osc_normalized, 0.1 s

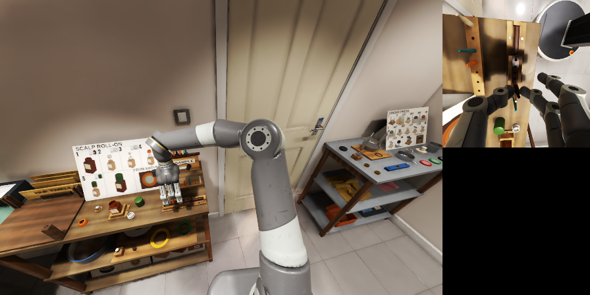R 485 344 108, -9 -1 -100, -99 -13 9, 9, tips 0 -16 176, 30 52 184, 0 17 179, -30 49 183. Base. Camera 25 150 721, 79 -7 -61, -8 -100 0

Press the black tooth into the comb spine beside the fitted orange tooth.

[-0.001, -0.001, -0.045, -0.003, 0.003, 0.000, 0.90, 0.000, 0.000, 0.000, 0.000, 0.000, 0.000, 0.000, 0.000, 0.000, 0.000, 0.000, 0.000, 0.000, 0.000, 0.000]
